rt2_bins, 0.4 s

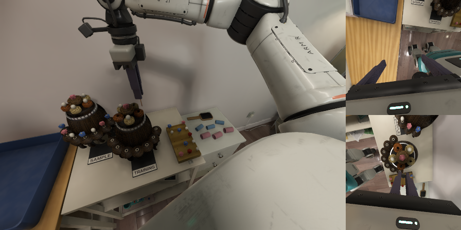R 505 -142 351, 0 -1 -100, 84 -55 1, 15. L 208 309 511, 0 0 -100, 0 -100 0, 128. Base. Head -34 45. Camera 137 -45 600, 59 -39 -71, -56 -83 0

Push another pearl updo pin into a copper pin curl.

0 127 142 122 129 128 128 254 128 128 128 128 128 128 0 128 128 128 128 128
